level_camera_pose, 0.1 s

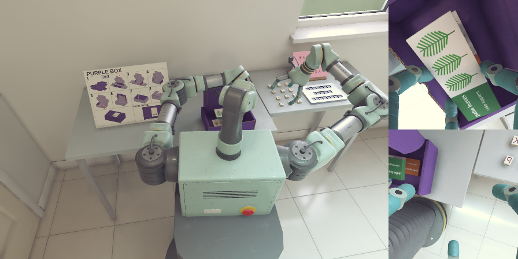R 421 705 931, -30 93 23, 94 33 -10, 110, tips 0 -63 146, 55 32 147, -55 32 147. L 170 820 909, -3 99 11, -20 -11 97, 61, tips 0 46 146, 28 -20 145, -29 -20 146. Base. Camera 1724, -1 72 70, 100 2 0
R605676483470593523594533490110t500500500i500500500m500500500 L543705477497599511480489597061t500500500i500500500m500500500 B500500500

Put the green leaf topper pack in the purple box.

R605676483471593523594533490110 L542705478497599512480488597047t500487498i495507498m505507498
